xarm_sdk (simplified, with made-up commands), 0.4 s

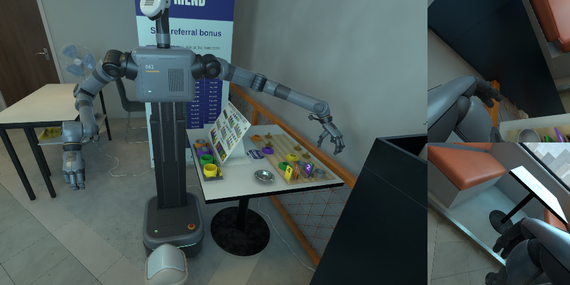R 374 -369 879, -1 -2 -100, 100 9 -1, 34, tips 17 22 123, 26 72 125, 6 72 124, -13 40 67. L 348 814 943, 1 -1 -100, -89 -45 -1, 75, tips 16 -1 123, 28 -92 125, 6 -93 125, -13 -40 67. Base. Camera 1183 -6 1484, -85 21 -48, 21 98 5
right.set_servo_cartesian([374.1, -368.6, 879.4, -179.5, 0.9, 95.2])
right.set_gripper_position(299)
right.move_thumb(16.9, 21.7, 123.3)
right.move_index(25.8, 72.1, 124.9)
right.move_middle(5.6, 71.9, 124.3)
right.move_ring(-13.1, 40.3, 66.7)
left.set_servo_cartesian([347.9, 814.2, 942.6, -179.7, -1.0, -63.3])
left.set_gripper_position(664)
left.move_thumb(16.5, -0.8, 123.4)
left.move_index(27.7, -92.0, 124.8)
left.move_middle(5.6, -92.5, 124.6)
left.move_ring(-13.1, -40.5, 66.7)
base.move(0.0, 0.0, 0.0)

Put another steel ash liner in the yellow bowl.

right.set_servo_cartesian([374.2, -368.9, 879.1, -179.5, 0.9, 95.2])
right.set_gripper_position(306)
right.move_thumb(17.1, 21.5, 123.5)
right.move_index(25.9, 72.6, 124.8)
right.move_ring(-13.3, 40.3, 66.8)
left.set_servo_cartesian([342.7, 827.6, 915.7, -179.9, -0.6, -62.5])
left.set_gripper_position(665)
left.move_thumb(16.5, -0.2, 123.4)
left.move_index(27.9, -92.2, 124.8)
left.move_middle(5.6, -92.0, 124.6)
left.move_ring(-13.3, -40.4, 66.1)
base.move(-0.1, 0.0, 0.0)
